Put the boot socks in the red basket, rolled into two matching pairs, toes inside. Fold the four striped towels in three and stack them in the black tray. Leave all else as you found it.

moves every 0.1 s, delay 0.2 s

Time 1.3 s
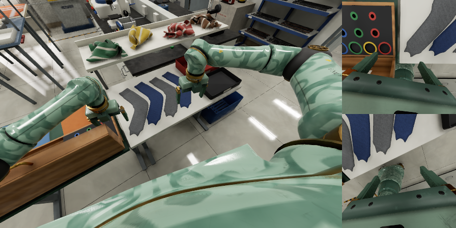C556 R524608338500600501594499533110e593549318 L434621312500600501594499533110e390573254 E481557

hold
B501498501
B504492504
B508484507
B513476510
L502500501 B517470514
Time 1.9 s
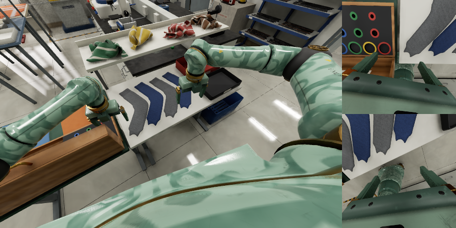C556 R524608338501600501594499533110e593549318 L434621312501600501594499533110e391573254 E481557

R501500501 B520463517
B522458519
B525454521
B527451523
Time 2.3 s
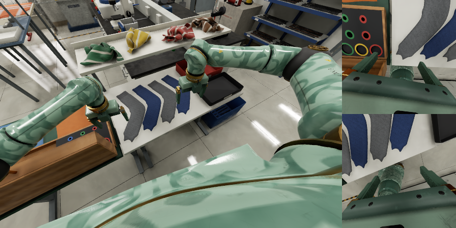C556 R524608338501600501594499533110e593549318 L434621312501600501594499533110e391573254 E481557

B528449523
B528448523
B527450523
B526452522
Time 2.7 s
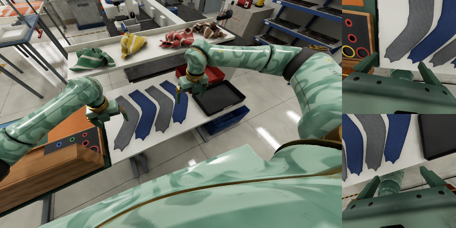C556 R524608338500600501594499533110e592549315 L434621312500600500594499533110e389573252 E481557

B524455521
B522459519
B519465516
B515471512
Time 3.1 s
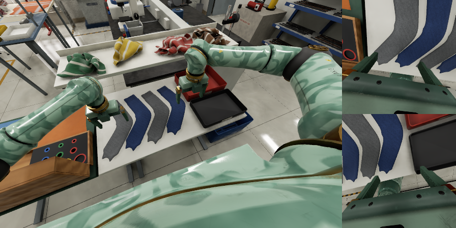C556 R524608338500600500594499533110e592549315 L434621312500600500594500533110e389573252 E481557

B511479509
B507487506
B503495503
hold
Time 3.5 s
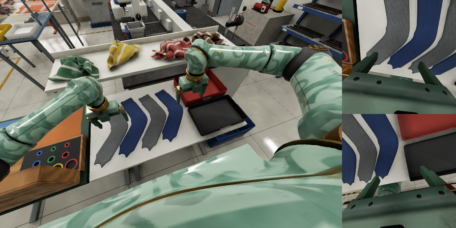C556 R524608338500600500594500533110e592549316 L434621312500600500594500533110e390573253 E481557

hold
hold
hold
hold
